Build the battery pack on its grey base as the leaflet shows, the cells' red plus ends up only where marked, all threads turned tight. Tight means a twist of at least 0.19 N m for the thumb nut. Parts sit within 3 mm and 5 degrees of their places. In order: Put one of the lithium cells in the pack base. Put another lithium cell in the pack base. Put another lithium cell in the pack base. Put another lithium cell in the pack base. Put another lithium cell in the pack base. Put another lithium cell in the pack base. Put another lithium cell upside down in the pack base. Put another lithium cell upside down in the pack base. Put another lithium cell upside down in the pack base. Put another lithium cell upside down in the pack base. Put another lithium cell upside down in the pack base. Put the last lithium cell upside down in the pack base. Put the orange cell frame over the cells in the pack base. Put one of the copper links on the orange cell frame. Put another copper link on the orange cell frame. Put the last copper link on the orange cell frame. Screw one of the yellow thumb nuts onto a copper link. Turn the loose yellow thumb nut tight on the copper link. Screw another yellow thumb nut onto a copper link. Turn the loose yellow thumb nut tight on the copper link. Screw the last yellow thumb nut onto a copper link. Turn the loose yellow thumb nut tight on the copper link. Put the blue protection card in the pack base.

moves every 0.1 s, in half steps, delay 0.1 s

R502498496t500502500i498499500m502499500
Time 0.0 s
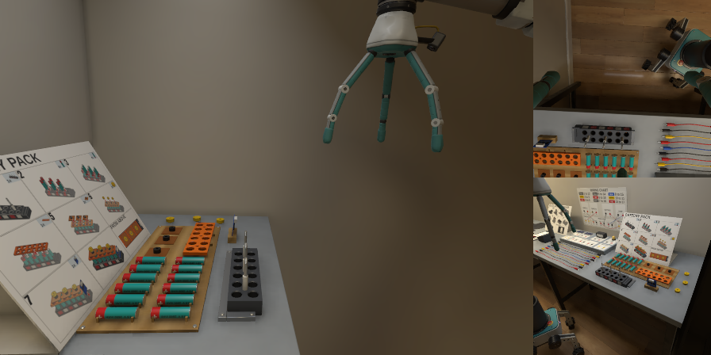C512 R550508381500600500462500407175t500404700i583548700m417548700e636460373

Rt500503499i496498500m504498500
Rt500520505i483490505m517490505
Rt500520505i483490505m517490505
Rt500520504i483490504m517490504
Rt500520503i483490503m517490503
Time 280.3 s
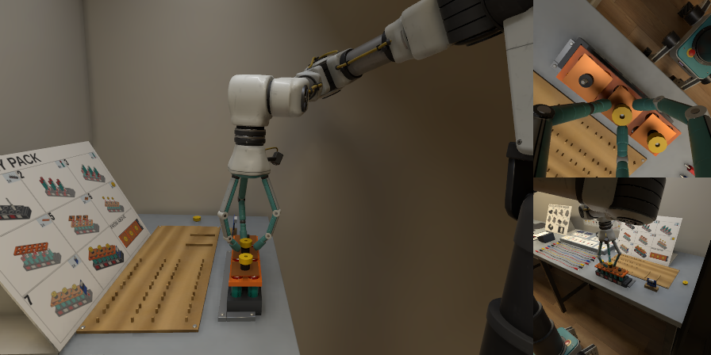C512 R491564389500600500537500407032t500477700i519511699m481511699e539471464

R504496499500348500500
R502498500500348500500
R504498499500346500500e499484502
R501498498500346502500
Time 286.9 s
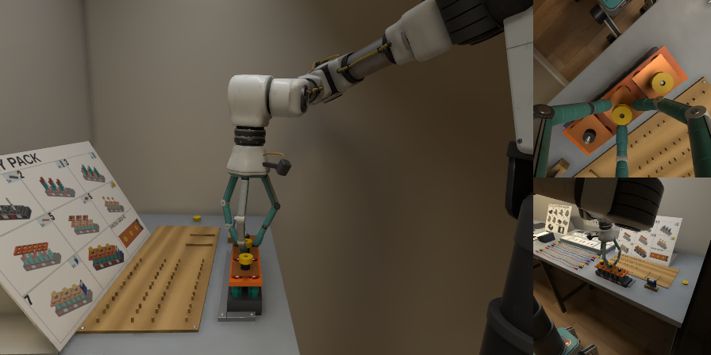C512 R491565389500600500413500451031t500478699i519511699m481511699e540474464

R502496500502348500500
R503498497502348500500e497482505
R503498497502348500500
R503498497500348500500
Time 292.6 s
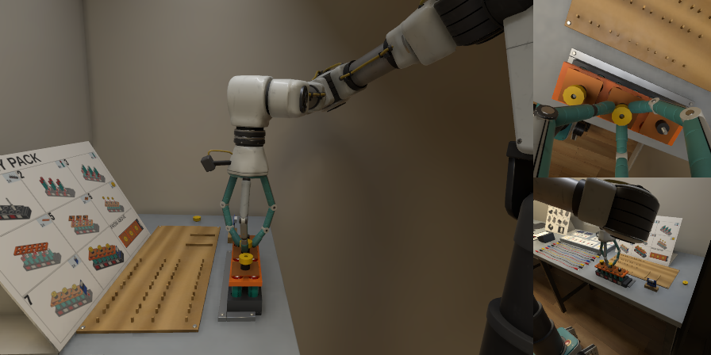C512 R491565389500600500503500600020t500483698i513508699m485508698e543480464

Rt500507498i490496497m509494497
R503496497500498500500t500499500i500500501m499500500
R503496497500472500500i501501500
R501498498500426500500t500498500i501501500m498501500
R501498498500384500500t500498500i501501499e498482507
R501498498500358500500i501501500m499501500
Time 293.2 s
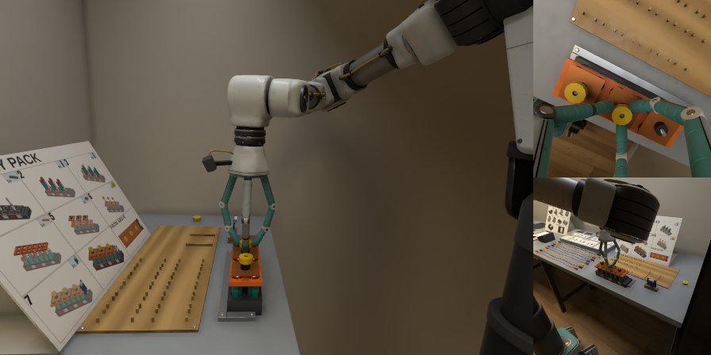C512 R491565389500600500497500600023t500481699i515509699m484508699e543480464

R503498497500350500500m499501500
R503498497500346500500i501500500
R501496498500346500500t500499500i503501500m499501500e497480505
R502498500500344500500
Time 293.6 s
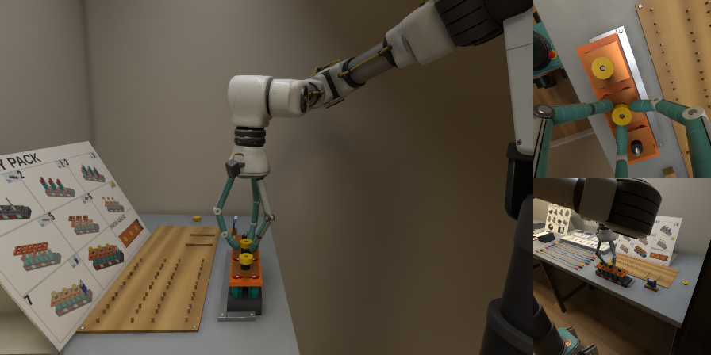C512 R491565389500600500423500564027t500480699i516510699m482510699e542477464

R502496500500344500500m499501500
R502498500502344500500t500499500
R501498498502346500500t500499501m499501501
R503498497502346500500e497482505
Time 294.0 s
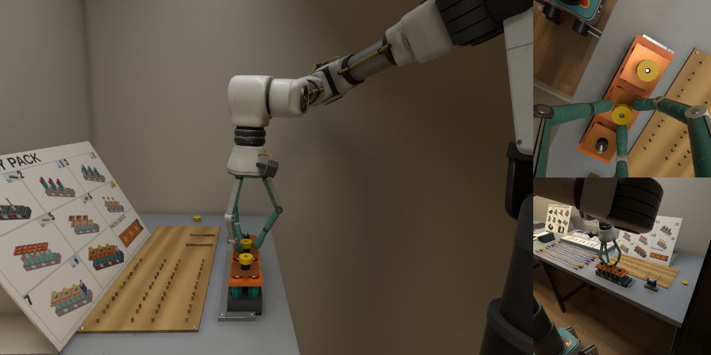C512 R491565389500600500401500485030t500478699i519511699m481511699e541475464

R501498498500346500500
R501498498500344500500
R501498498500344500500
R503498497500344500500
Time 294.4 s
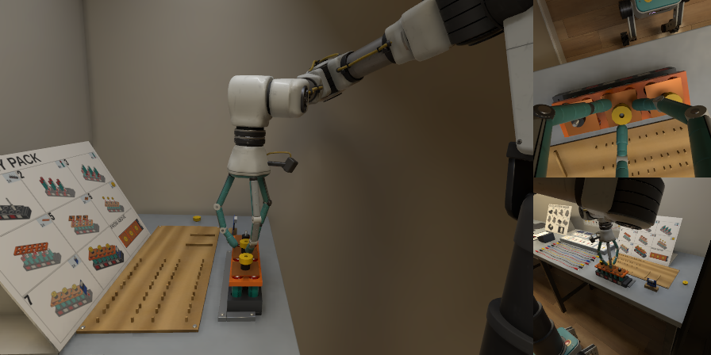C512 R491565389500600500445500417032t500478700i519511699m480511700e540473464

R503498497502344500500e500482506
R504496499500346500500
R502496500500346500500
R501496498500346500500
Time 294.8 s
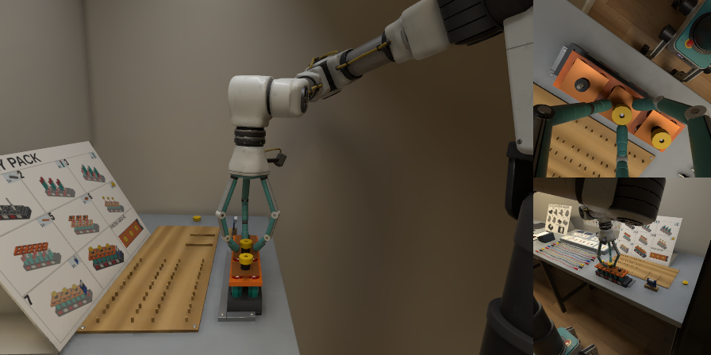C512 R491565389500600500526500403032t500478700i519511699m480511700e539471464

R501498498502344501500
R501498498500344502500e496482501
R501498498500344502500
R501498498500344500500
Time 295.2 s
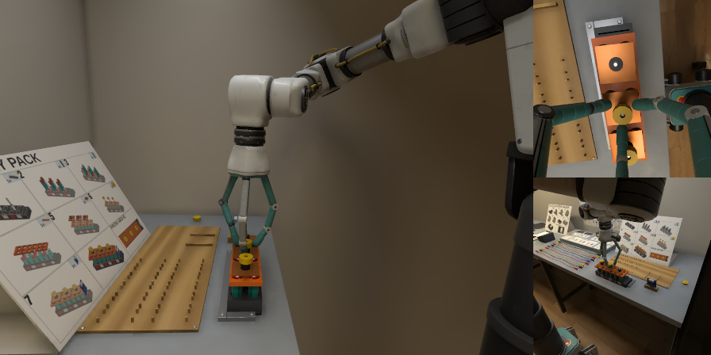C512 R491565389500600500584500445032t500478700i519511699m480511700e538469464

R504498499502344500500
R504498499502344500500
R503498497500370500500
R501498498500416500500
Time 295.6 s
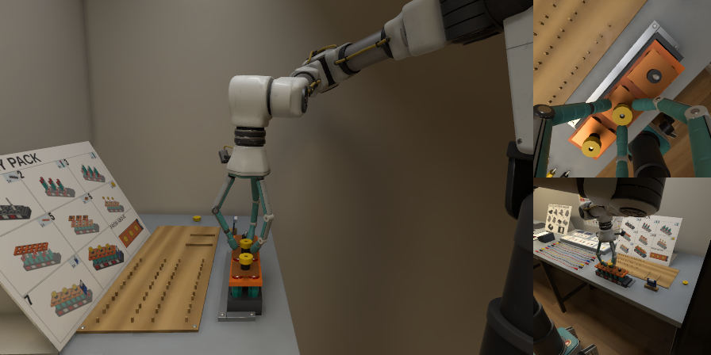C512 R491565389500600500593500536032t500478700i519511699m480511700e537467464

R501498498500458500500
hold
hold
hold
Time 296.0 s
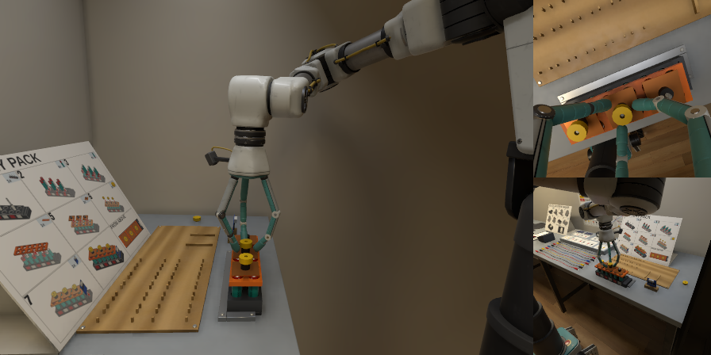C512 R491565389500600500574500567032t500478700i519511699m480511700e537466464

hold
R501496498500502500500t500503500i498499500m503498500
R501496498500504500500t500506500i496498500m505497500
R501498498500506500500m505497500
R504498499500514500500t500504500i496498500m504498500
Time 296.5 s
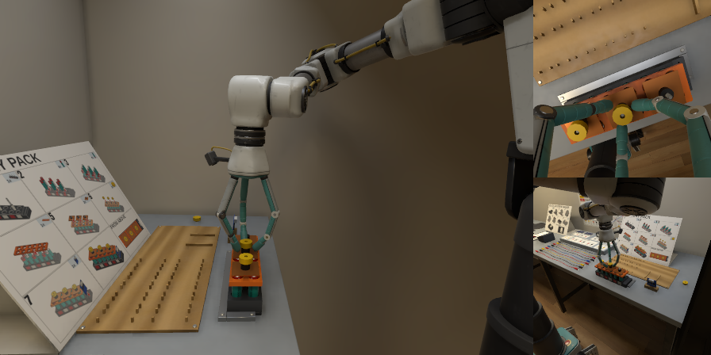C512 R491565389500600500574500568026t500481700i517510699m483510700e537466464

R504498499500552500500t500504499i495497499m506497498
R504498499500596502500t500508497i490494497m511494496e507502504
R504498499500632502500i491496497m510494496
R501498498500650500500t500506498i492498497m507494497
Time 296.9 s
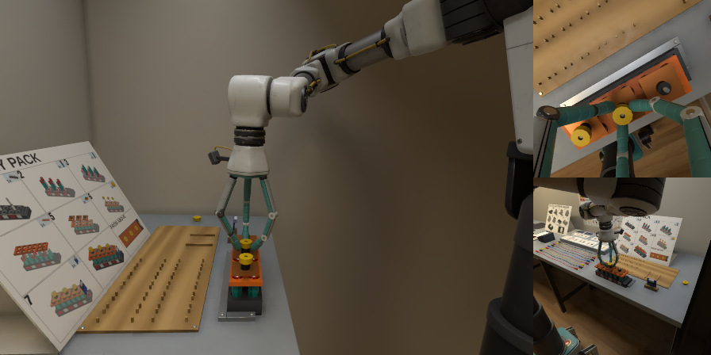C512 R491565389500600500582500557021t500483700i516508700m486509700e537467464

R501498498500656500500i492499497m506494497
R501498498500656500500
R503498497500656500500t500506498i490498497m507493497e509508504
R503498497500658500500t500507498i489497497m509492497
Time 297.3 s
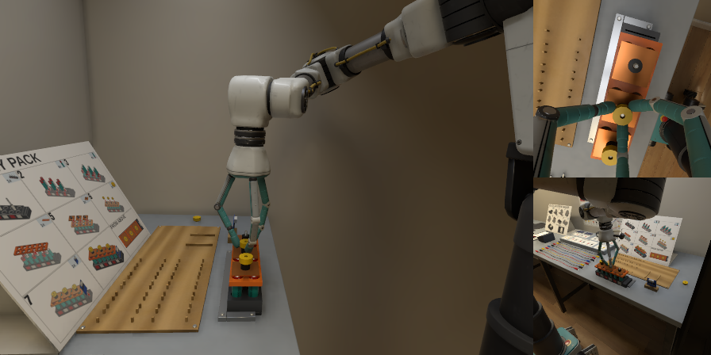C512 R491565389500600500596500471020t500484699i515508699m486509699e538469464

R503496497498658500500t500508497m510492496
R501498498500658500500
R501498498500658500500
R501498498500650500500t500509498i488497497m510492496e509510502
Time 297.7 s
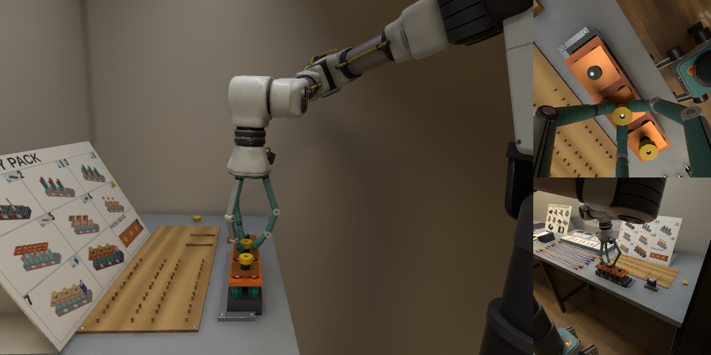C512 R491565389500600500551500414020t500484699i515507699m486508699e539470464

R501496498500610502500i487497496m511491496
R501496498500564502500t500509497m511491495
hold
hold
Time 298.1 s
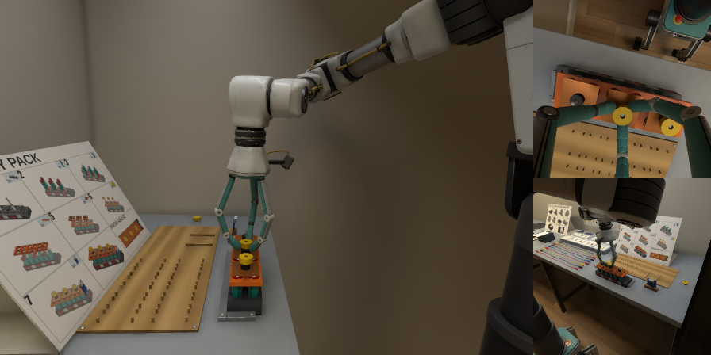C512 R491565390500600500476500403020t500484699i515507699m486509699e539472464

Rt500510497i485497495m512489495
Rt500512496i482495494m514488494
R501496498500500500500t500506498i491498497m507494497
R501492498t500499500i501500500m500501500
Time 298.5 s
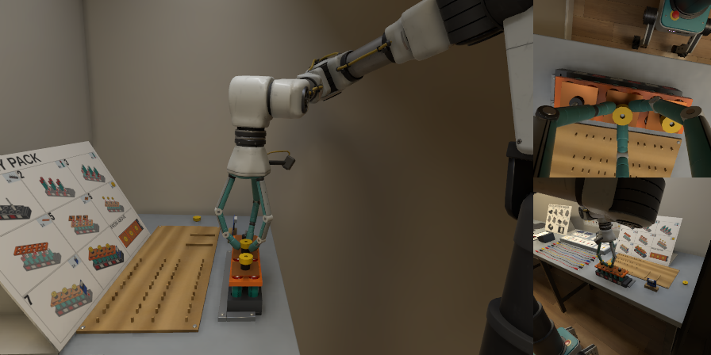C512 R491565390499600500473500404019t500484699i515507699m486509699e540472464

Ri501501500m499501500
R501492498t500499500i501501500m498501500
Rt500498500i501501500
Rt500498500i502502500m497501500
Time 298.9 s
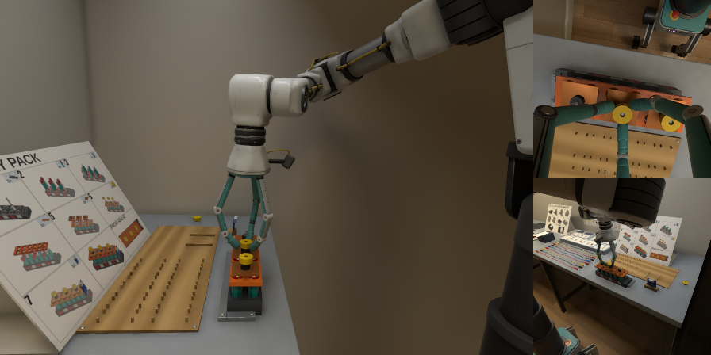C512 R491564389499600500473500404024t500482699i517508699m485510699e540472464

Rt500498500
R503498497m498501500
Rt500498500i500501500m498501500
Ri500501500
Rm499500500
hold
Rt500508501i492496501m508495501
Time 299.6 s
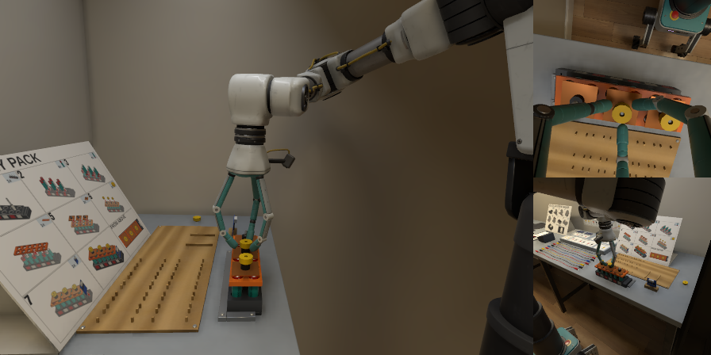C512 R491564389500600500473500404031t500478699i519510699m481512699e539472464

hold
Rt500509500i491495500m509495500
Rt500510499i489494498m511493498
Rt500511499i488493498m512492497
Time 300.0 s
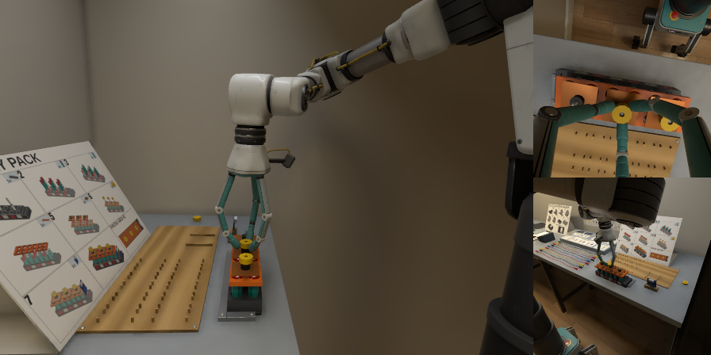C512 R491564389500600500473500404020t500483701i515508701m486508701e539472464

Rt500513498m513491496
Rt500516496m515490494
Rt500518494
Rt500518494
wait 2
R502500500500544500500
R504500501500588500500
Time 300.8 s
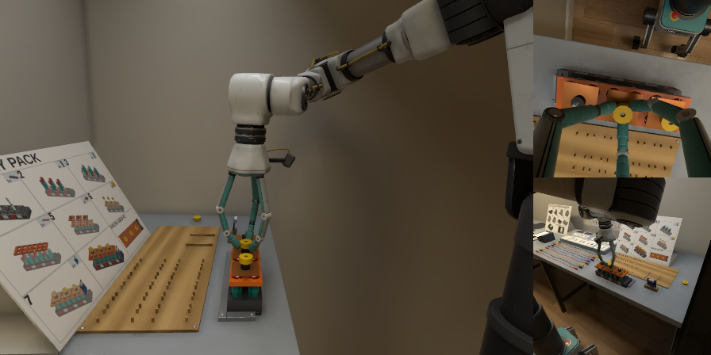C512 R491564390500600500473500404019t500485702i515509703m486509702e540472464

R504500501500624500500
R506500499500638500500e512506505
R505500497500644500500
R505500495500638502500
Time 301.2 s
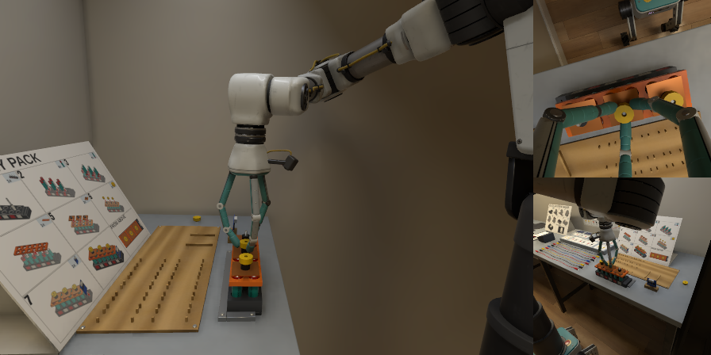C512 R492564390500600500428500431020t500487701i517508703m489512701e541473465

R505500495500602502500
hold
R503500495500524500500
hold
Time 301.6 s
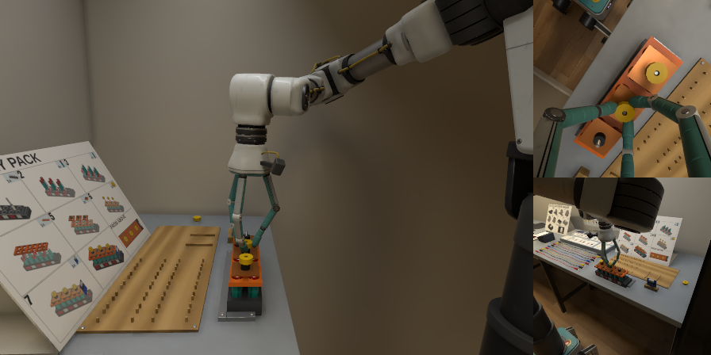C512 R492564390500600501401500485020t500487701i519505703m493514701e541474464

hold
hold
R502500493500536500500
R504500493500564500500
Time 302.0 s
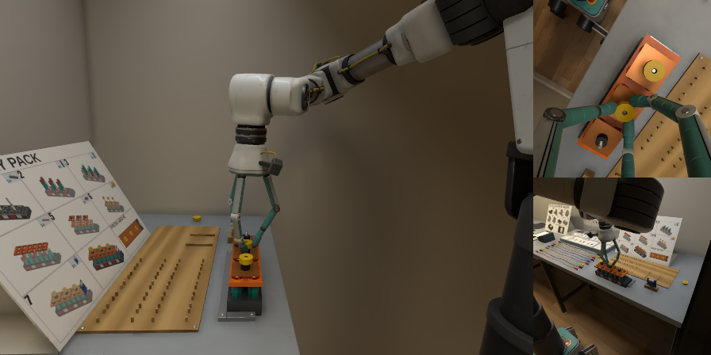C512 R492564390500600500401500488020t500487701i520505703m493514701e541475464

R504500493500564500500
R504498493500542502500
Rt500506498m498486499
Rt500510496m500485497
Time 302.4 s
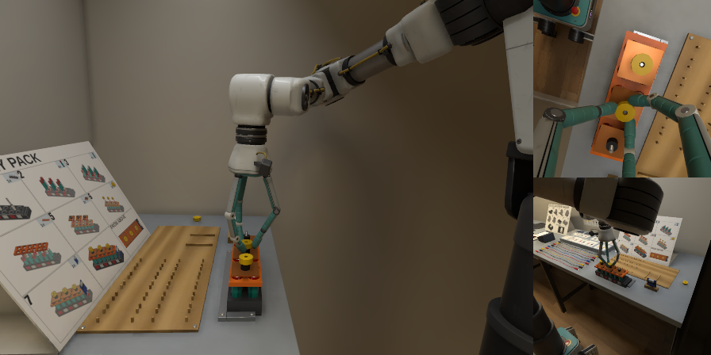C512 R492564390500600501401500517020t500487701i520504703m495516700e542476464

Rt500513495m504483496
Rt500516494m507481495
R502498493498520500500t500518493m509480494e503492503
R500498494498552500500
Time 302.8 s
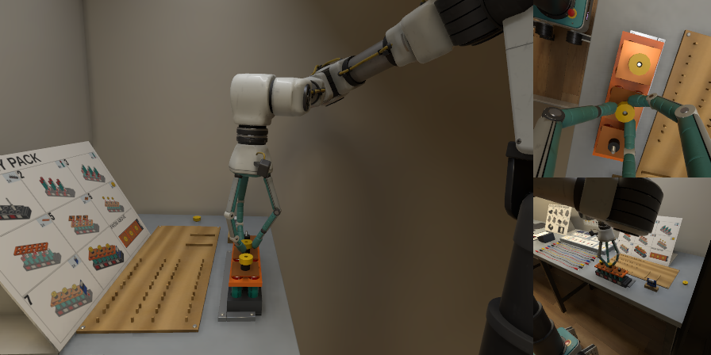C512 R492564390500600501402499520020t500487701i520504703m494516700e542476464

R500498494498566500500
R500498492500552500500
hold
hold
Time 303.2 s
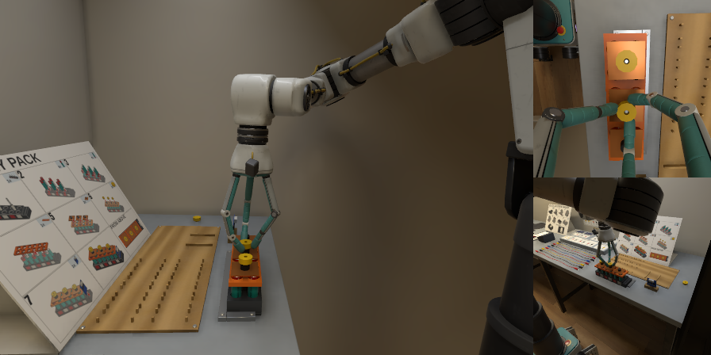C512 R493564390500600500411500546019t500489700i522503703m494514700e542476465

R498498492
hold
Rt500491499i503502500m491505500
Rt500494498i504503500m492504499
Rt500495497i506503500m493505498
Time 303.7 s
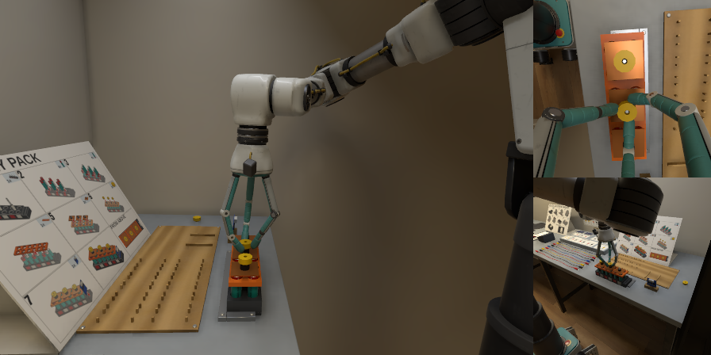C512 R493564390500600500413500549020t500489699i522502703m494514700e542476464

Rt500489500i502503499m491504499
Rt500492502i497504498m493498501
Ri495505497m495495501
Ri497504498m498494501
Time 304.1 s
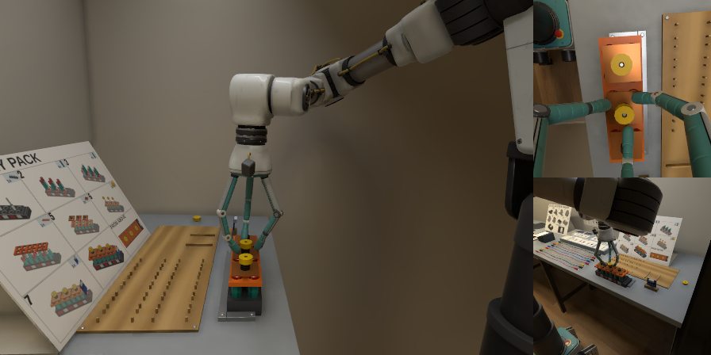C512 R492564389500600500413500549039t500475698i525507702m481519699e541476464

Ri499503499
hold
Rm500499500
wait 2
R502476500t500501501i499500500
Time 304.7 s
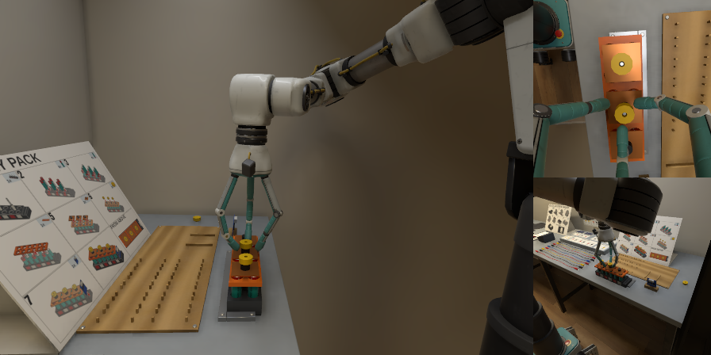C512 R492564389500600500413500549036t500475699i521512700m479513700e542476464

R498456507500498500500
R481452538500478500500t500501500
R461464574500454500500
R444482605500434500500
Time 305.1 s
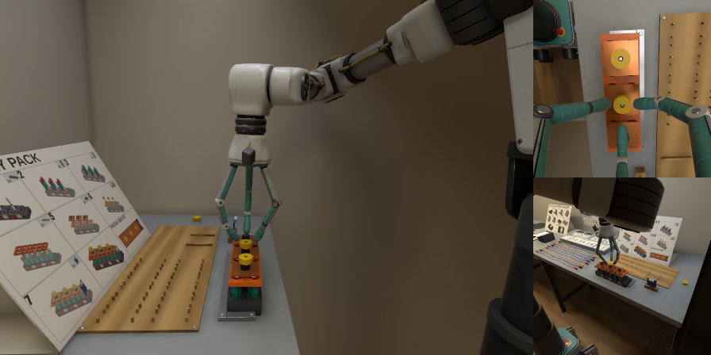C512 R491559392500600500410500544035t500476700i521512700m479513700e542474465

R437492619500424500500
R434496624500420500500
R434496626502418501500
R432498626502416501500
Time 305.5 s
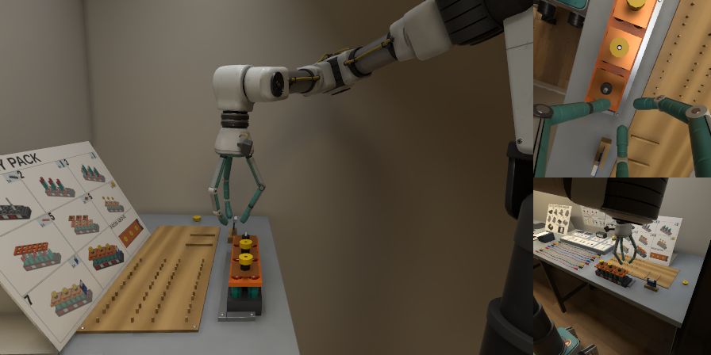C512 R481558410500600500400500505035t500476699i521512700m479513700e548468470

R432498626502416501500
R432498624500416500500e501482504
R434498624500416500500
R434496626502418501500
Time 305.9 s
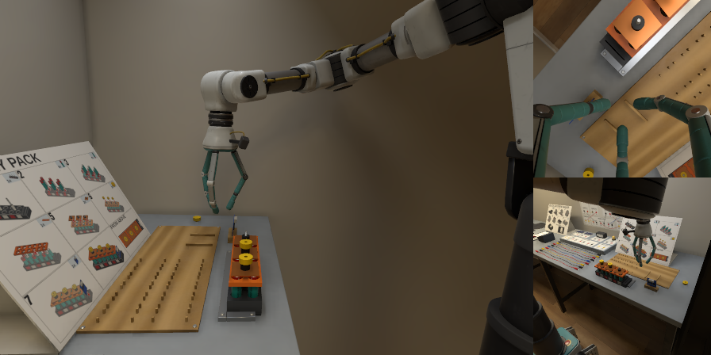C512 R470558431500600500408500461035t500476699i521512700m479513700e550465471

R434498626502418501500
R434496626502418501500
R432498624502416501500
R434498624502416501500
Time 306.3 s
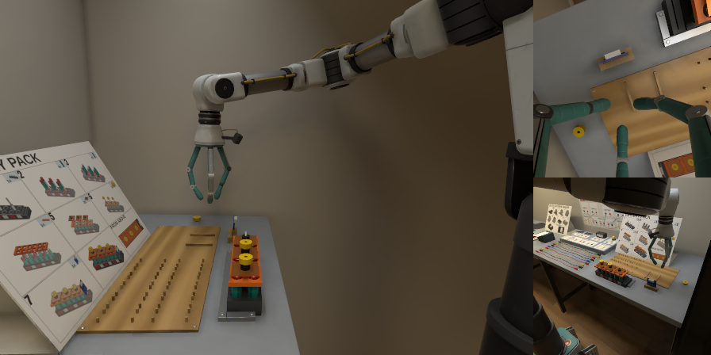C512 R461558449500600500429500429035t500476699i521512700m479513700e548464470

R434500624502416501500
R438512616502416501500
R444530607502418501500
R461568574502426500500e434534448
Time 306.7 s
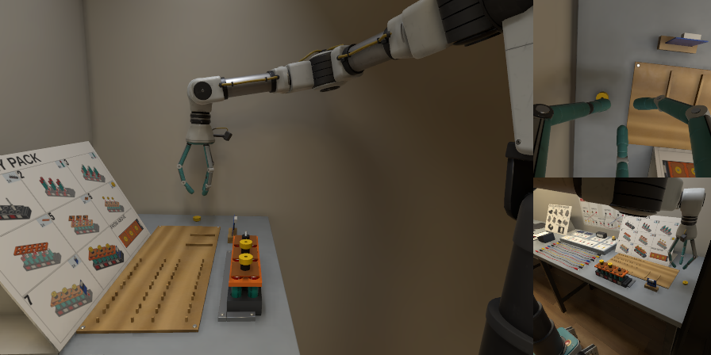C512 R449559471500600500473500404035t500476699i521512700m479513700e541466467

R480596542502436500500
R496602516502456501500
R501584504
R504554499
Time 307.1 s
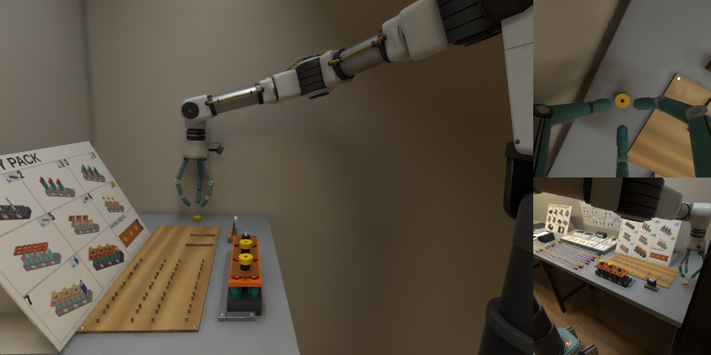C512 R444573478500600500505500400035t500477699i521512700m479513700e532472460

R504528499
R504510499t500499500
R504502499
hold
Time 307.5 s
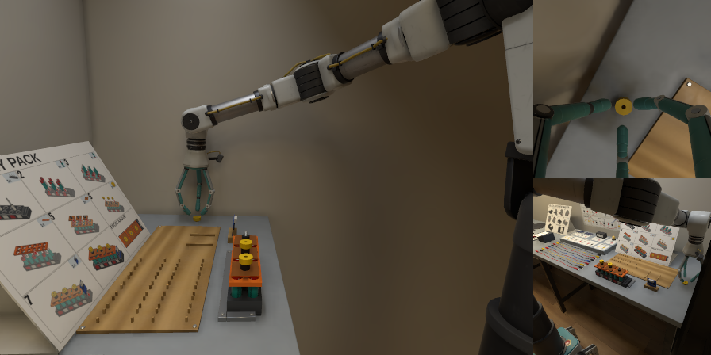C512 R444579478499600501508501400035t500477699i521512700m479513700e531475458

hold
hold
R505510497498498499500
R505524497
R507534496
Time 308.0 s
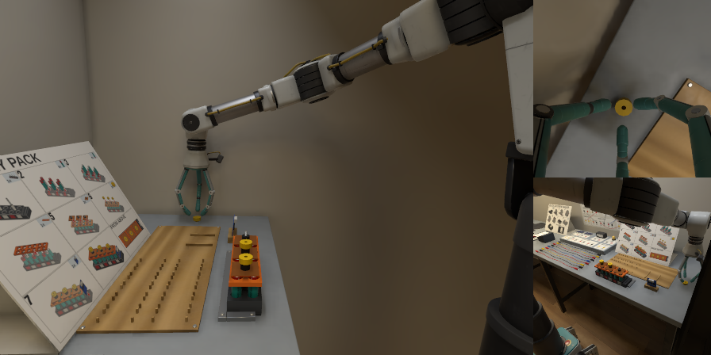C512 R444580478499600501508501400035t500477699i521512700m479513700e531475458

R505534497
hold
R503510497
hold
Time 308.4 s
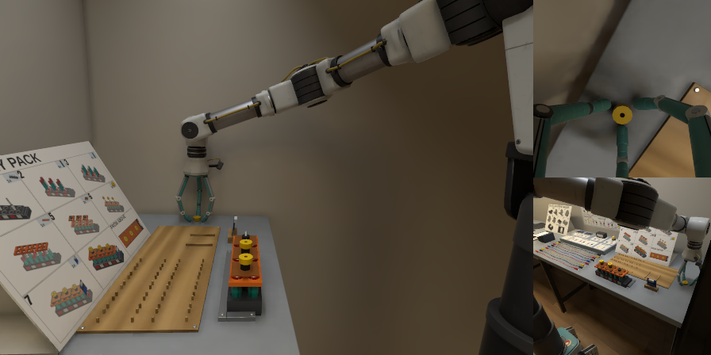C512 R445585478500600501509501400035t500476699i521512700m479513700e529478455

R503500497500500498500t500499501
Rm500499500
Rt500499500
hold
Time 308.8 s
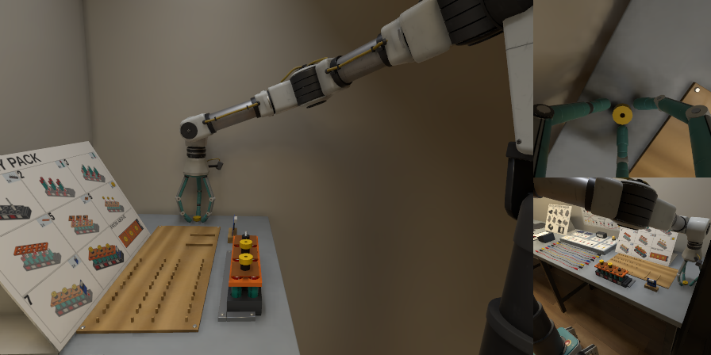C512 R445585478501600500509500400035t500476700i521512700m479512700e528478455

hold
Rt500505500i495498500m504497500
hold
Rt500506500i495497500m504498500
Rt500505500i496497500m504498500
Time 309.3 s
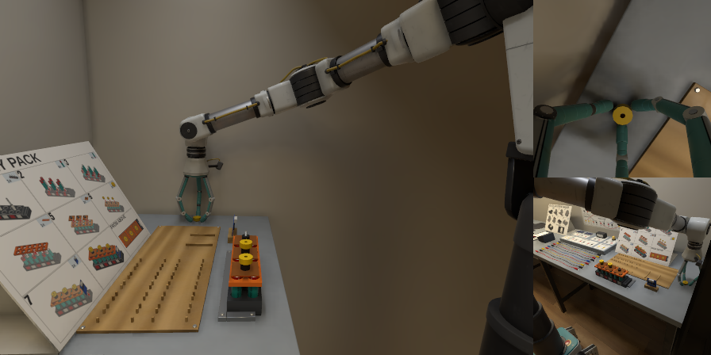C512 R445585478501600500508500400027t500480700i517510700m482510699e528478454

Rt500503499i497498499m503498499
Rt500509497i489494496m511494496
Rt500514495i482490493m518490493
Rt500515495i481489492m519489493
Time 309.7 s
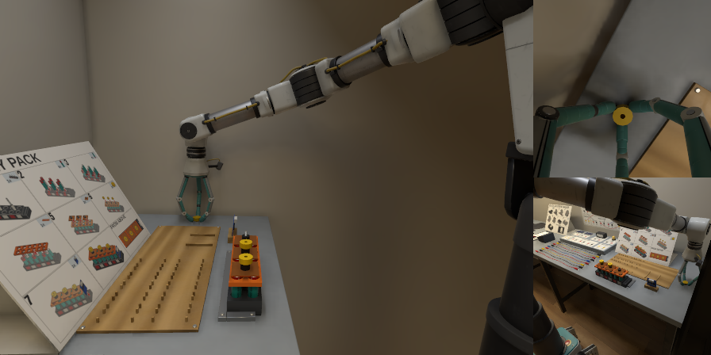C512 R445585478501600500508500400021t500484699i514508699m484509699e528478454

Ri480489492m520488492
hold
Rm519489493
Ri481491493
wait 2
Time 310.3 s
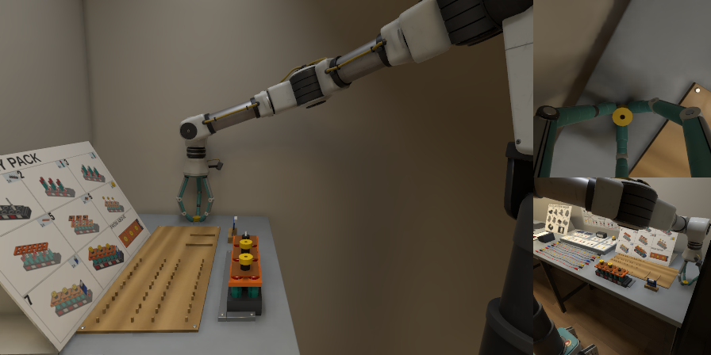C512 R445585478501600500508500400019t500485699i513507699m485508699e528478454

R503474497
R503448497
R501408498
R505382495500498500500
